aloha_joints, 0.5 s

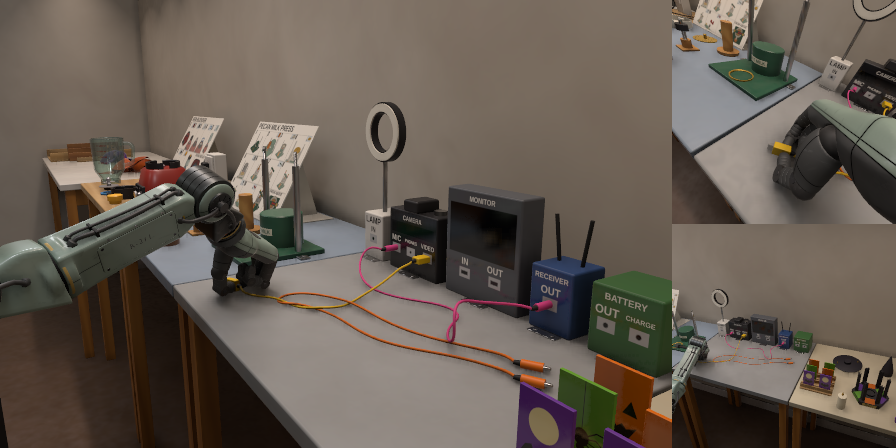R joints -53 -15 122 21 -71 0, 221 369 -3, -29 18 -94, 51 86 0, 0, tips 22 42 128, 24 68 131, 8 52 80, -13 49 72. Torso joints 629. Base. Camera 580 -569 346, -17 96 -22, 98 18 -2
[-0.925, -0.263, 2.136, 0.362, -1.243, 0.008, 0.00, 0.022, 0.042, 0.128, 0.024, 0.068, 0.131, 0.008, 0.052, 0.080, -0.013, 0.049, 0.072, 0.629, 0.000, 0.000, 0.000]

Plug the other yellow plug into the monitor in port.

[-1.022, -0.268, 2.178, 0.138, -1.200, 0.347, 0.00, 0.025, 0.063, 0.117, 0.028, 0.048, 0.118, 0.008, 0.053, 0.075, -0.014, 0.051, 0.068, 0.629, 0.000, 0.000, 0.000]
